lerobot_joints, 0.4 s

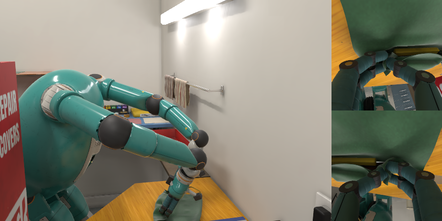R joints 83 69 -81 87 -67 78 -49, 428 -266 733, -43 24 -87, -23 -96 -16, 0, tips 0 -5 143, 12 7 144, -12 6 145. L joints 104 8 -93 42 -55 78 -48, 454 -119 733, -46 -19 -87, -3 -97 22, 0, tips 0 7 143, 12 -6 144, -12 -7 145. Torso joints 410. Base. Camera 450 -1302 1276, -2 98 -18, 100 2 0
{"right_j1.pos": 83.2, "right_j2.pos": 68.7, "right_j3.pos": -80.6, "right_j4.pos": 87.2, "right_j5.pos": -67.1, "right_j6.pos": 78.4, "right_j7.pos": -49.0, "right_grip.pos": 0, "right_thumb_x.pos": 0.0, "right_thumb_y.pos": -5.5, "right_thumb_z.pos": 142.8, "right_index_x.pos": 11.5, "right_index_y.pos": 6.6, "right_index_z.pos": 144.4, "right_middle_x.pos": -11.5, "right_middle_y.pos": 6.4, "right_middle_z.pos": 144.7, "left_j1.pos": 104.2, "left_j2.pos": 8.4, "left_j3.pos": -93.3, "left_j4.pos": 41.5, "left_j5.pos": -55.1, "left_j6.pos": 78.2, "left_j7.pos": -48.0, "left_grip.pos": 0, "left_thumb_x.pos": 0.0, "left_thumb_y.pos": 6.6, "left_thumb_z.pos": 143.0, "left_index_x.pos": 11.5, "left_index_y.pos": -6.4, "left_index_z.pos": 144.5, "left_middle_x.pos": -11.5, "left_middle_y.pos": -7.2, "left_middle_z.pos": 144.9, "t1.pos": 410.1, "forward.pos": 0.0, "left.pos": 0.0, "turn_left.pos": 0.0}

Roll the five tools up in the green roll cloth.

{"right_j1.pos": 83.3, "right_j2.pos": 68.2, "right_j3.pos": -80.6, "right_j4.pos": 86.3, "right_j5.pos": -68.1, "right_j6.pos": 77.8, "right_j7.pos": -49.3, "right_grip.pos": 0, "right_thumb_x.pos": 0.0, "right_thumb_y.pos": 4.6, "right_thumb_z.pos": 137.8, "right_index_x.pos": 11.5, "right_index_y.pos": -1.0, "right_index_z.pos": 141.2, "right_middle_x.pos": -11.5, "right_middle_y.pos": -1.3, "right_middle_z.pos": 141.5, "left_j1.pos": 104.2, "left_j2.pos": 8.5, "left_j3.pos": -93.4, "left_j4.pos": 41.5, "left_j5.pos": -56.0, "left_j6.pos": 76.5, "left_j7.pos": -48.7, "left_grip.pos": 0, "left_thumb_x.pos": 0.0, "left_thumb_y.pos": -3.5, "left_thumb_z.pos": 137.8, "left_index_x.pos": 11.5, "left_index_y.pos": 1.0, "left_index_z.pos": 141.3, "left_middle_x.pos": -11.5, "left_middle_y.pos": 1.2, "left_middle_z.pos": 141.4, "t1.pos": 410.1, "forward.pos": -0.1, "left.pos": 0.1, "turn_left.pos": 0.0}
